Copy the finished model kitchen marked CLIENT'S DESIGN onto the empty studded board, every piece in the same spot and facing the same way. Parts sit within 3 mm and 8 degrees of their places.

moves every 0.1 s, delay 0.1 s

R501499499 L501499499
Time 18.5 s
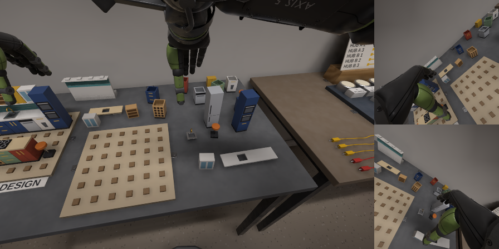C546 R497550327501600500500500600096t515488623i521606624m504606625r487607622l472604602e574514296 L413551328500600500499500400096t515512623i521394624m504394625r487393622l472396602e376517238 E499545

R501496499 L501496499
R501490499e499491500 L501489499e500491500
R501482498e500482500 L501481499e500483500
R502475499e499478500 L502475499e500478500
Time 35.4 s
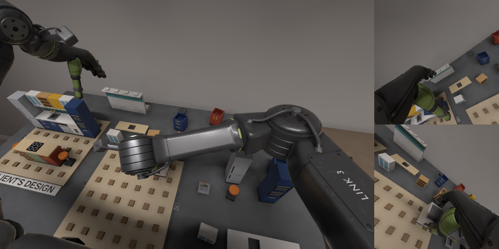C548 R477617313500600499522500598044t515516624i524575625m507575625r490543556l478542551e549564296 L430571355500600500478500403096t515512623i521394624m504394625r487393622l472396602e383567285 E512547

R497511497e494513497
hold
hold
R501499499
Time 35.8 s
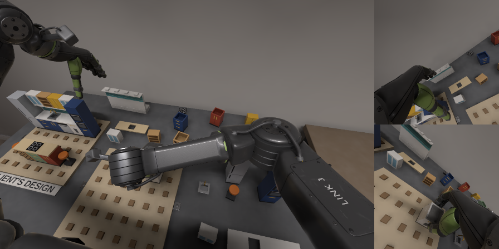C548 R473622311500600500522500598044t515516624i524575625m507575625r490543556l478542551e545569295 L430571355500600500478500403096t515512623i521394624m504394625r487393622l472396602e383567285 E512547

hold
R502500499
R502501499500499499500
R502503499e500504499
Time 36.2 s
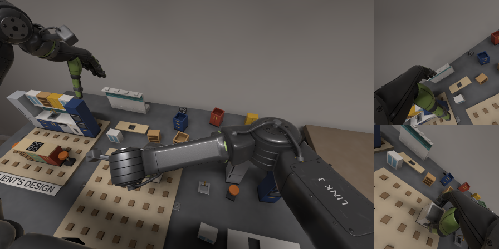C548 R473622311500600500522500598044t515516624i524575625m507575625r490543556l478542551e545569295 L430571355500600500478500403096t515512623i521394624m504394625r487393622l472396602e383567285 E512547

R501504499e500509498
R501504499e499512497
R501504498e499511497
R501503499e499507498
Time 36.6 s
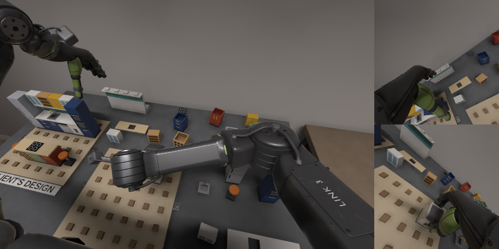C548 R473625311500600500521500598044t515516624i524575625m507575625r490543556l478542551e546572294 L430571355500600500478500403096t515512623i521394624m504394625r487393622l472396602e383567285 E512547

R501503499
hold
R501501499
R501499499
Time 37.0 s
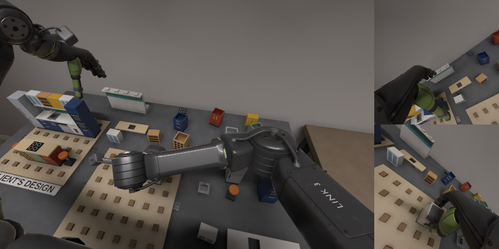C548 R473626311500600500521500598044t515516624i524574625m507574625r490543556l478542551e546574294 L430571355500600500478500403096t515512623i521394624m504394625r487393622l472396602e383567286 E512547

hold
hold
Rt500521496i499491499m499490498
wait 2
R501499499t500511498i500495499m500495498
R501498499t501500500i500500499m501500500
Rt500498500i500502500m500502500
Rt500496500i500504500m500504500
Rt500494500i500508500m500508500r500499502l500499501
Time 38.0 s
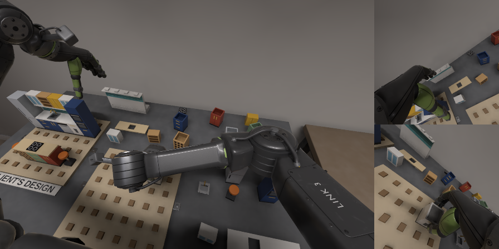C548 R473625311501600500521500598048t515514624i524576625m506576625r490543556l478542551e546574294 L430571355500600500478500403096t515512623i521394624m504394625r487393622l472396602e383567285 E512547

Rr501497503l500500503
Rt500498500i500504500m500504500r500499505l500499503
R501497499t500497500i500505500m500505500r500499503l501498506
R503486500t500485500i500516500m500516500r500500502
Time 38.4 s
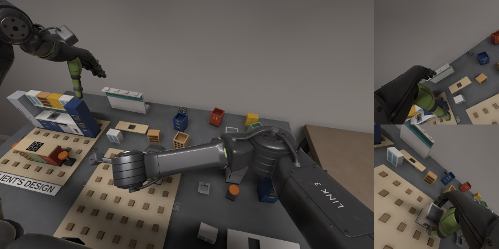C548 R473625311500600500521500598060t515509624i524583625m506583625r490541560l478541554e546574294 L430571355500600500478500403096t515512623i521394624m504394625r487393622l472396602e383567285 E512547

R507475501t500485500i500517500m500518500r500500502l500500503
R521473508500498500500t500487500r500500502l501500502
R535477515500497500500r500500502
R545485519500496500500r500500502l501500501
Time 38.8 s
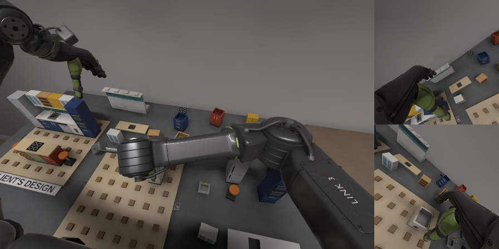C548 R480616314500600500519500598093t515493624i524601625m506601626r490541563l478539559e551569295 L430571355500600500478500403096t515512623i521394624m504394625r487393622l472396602e384567285 E512547

R549492521501494500500r500500502l500500501e553483499
R550497522500493501500r500500502e555484494
R549501521500493500500
R549502521500493500500r500500501
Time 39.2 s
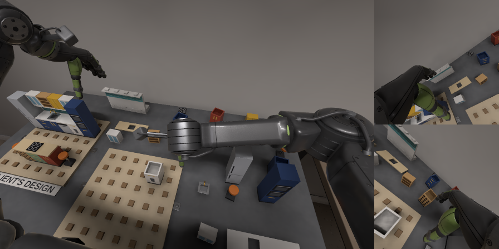C548 R501614324500600500510500599095t515492624i524601625m506602625r490541565l479539560e573562294 L430571355500600500478500403096t515512623i521394624m504394625r487393622l472396602e383567285 E512547

R549502522501492500500
R550502522501492500500
R549502521500492500500
R549502522500492500500
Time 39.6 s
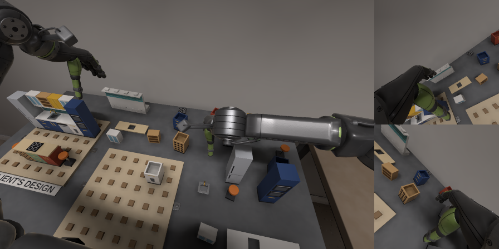C548 R522615334500600500498500600095t515492624i524601625m506602625r490541565l479539560e595560286 L430571355500600500478500403096t515512623i521394624m504394625r487393622l472396602e383567285 E512547

R550503522500492501500
R550503521501493501500
R549502521501493500500
R549502522501493500500
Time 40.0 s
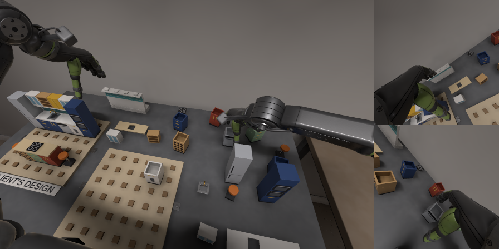C548 R544617343500600500486500599095t515492624i524601625m506602625r490541565l479539560e610559275 L429571355500600500478500403096t515512623i521394624m504394625r487393622l472396602e382567285 E512547

R550502522501493500500
R549502521500494500500
R546502520500495500500
R537501516501497500500
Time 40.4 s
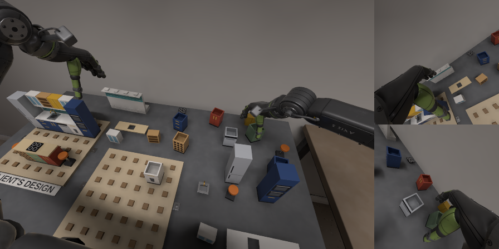C548 R565619353500600499476500597095t515492624i524601625m506602625r490541565l479539560e616559268 L429571355500600500478500403096t515512623i521394624m504394625r487393622l472396602e382567285 E512547

R527501511501498500500
R514500505
hold
hold
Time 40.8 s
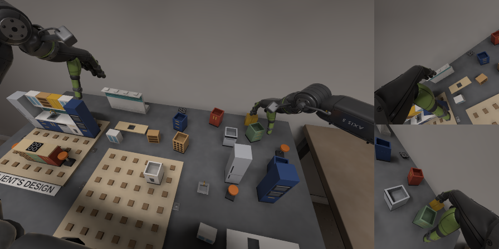C548 R575619358500600500474500596095t515492624i524601625m506602625r490541565l479539560e617559266 L429571355500600500478500403096t515512623i521394624m504394625r487393622l472396602e382567285 E512547

hold
hold
hold
R500508500500499499500t500513500i500487500m500489500
R500517500m500488500
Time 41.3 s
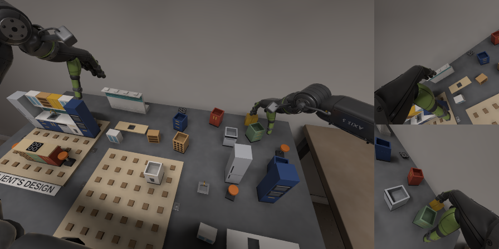C548 R575619358500600500474500596095t515492624i524601625m506602625r490541565l479539560e617559266 L429571355500600500478500403096t515512623i521394624m504394625r487393622l472396602e382567285 E512547

R500520500499499499500t500511500i500489500m500489500
R501517499t500511500i500489500m500488500
R500512499t500513500i500488500m500488500
R500507499t500512500i500489500m500488500
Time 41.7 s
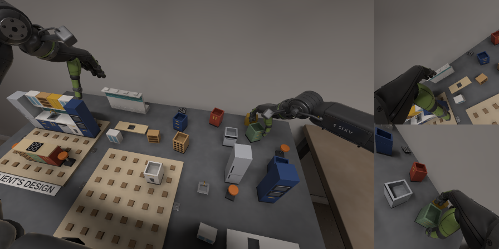C548 R575627358501600499472501596066t515506625i524586626m506588626r490541565l479539560e615563268 L429571355500600500478500403096t515512623i521394624m504394625r487393622l472396602e382567285 E512547

R500503499t500510500i500495500m500489500
Rt500502500m500495500
R501500498i499498499m500499499
Rt501509498i499494499m500495498r500500499l500500498
Rt501518497i499491499m500492498r500500497l501500497
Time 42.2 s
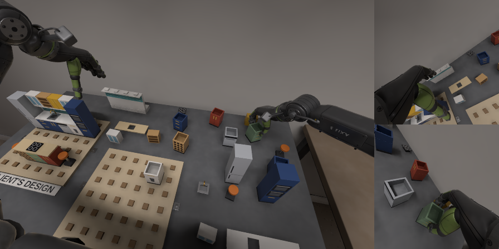C548 R574629358501600499472501596047t515515625i524577625m506577626r490541565l479539560e615564268 L429571355500600500478500403096t515512623i521394624m504394625r487393622l472396602e382567285 E512547

Rt501520496i499490499m500491498
R501497499t501520496i499488498m499489497r500500497l501501497
R501487499t501520496r500500497
R499475499l500500498
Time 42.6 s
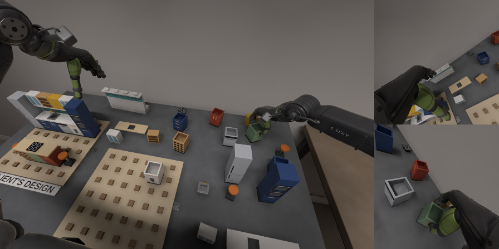C548 R575629358501600499472501596044t515517624i524576625m506576625r490541562l479539557e615564268 L429571355500600500478500403096t515512623i521394624m504394625r487393622l472396602e382567285 E512547

R495462497r500500497l500500498
R490455495500501501500
R482455492500502500500r500501497l500501498
R474460488500502500500
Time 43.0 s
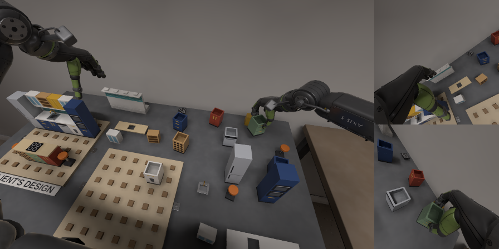C548 R572615357501600499473501596044t515517624i524575625m506575625r490541559l479540554e616557267 L429571354500600500478500403096t515512623i521394624m504394625r487393622l472396602e382567285 E512547

R465471485500504500500
R458483482500505500500m500490498r500501498l500501498
R455493480500506500500e487492514
R455500479500507501500e483494517
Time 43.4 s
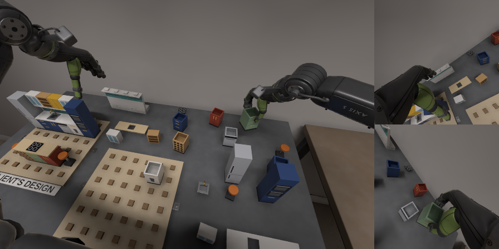C548 R558602352501600500479500598044t515517624i524575625m506575625r490542557l478541552e614551270 L429571355500600500478500403096t515512623i521394624m504394625r487393622l472396602e382567285 E512547

R457505477499508501500
R458507475499509500500
R459507473500509500500
R460508470500509500500
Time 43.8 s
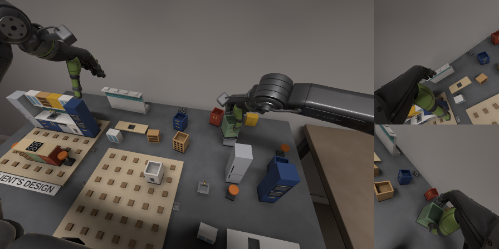C548 R538604342501600500491501600044t515517624i524575625m506575625r490542556l478542551e607549277 L429570355500600500478500403096t515512623i521394624m504394625r487393622l472396602e383567285 E512547

R462508468500509501500
R464508467499508501500
R466508465499508500500
R467508463500508500500
